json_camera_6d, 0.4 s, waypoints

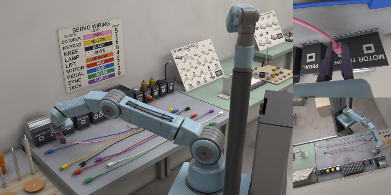R -458 192 1668, -30 64 71, -75 30 -59, 16. Base. Camera 1705, -3 -91 -41
{"arm": {"position": [-0.458, 0.192, 1.668], "rotation": [0.586, 0.707, -0.396, -0.754, 0.296, -0.586], "gripper": 0.016}, "base": [0.000, 0.000, 0.000]}

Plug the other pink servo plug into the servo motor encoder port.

{"arm": {"position": [-0.471, 0.188, 1.681], "rotation": [0.590, 0.699, -0.405, -0.754, 0.297, -0.586], "gripper": 0.000}, "base": [0.000, 0.000, 0.000]}
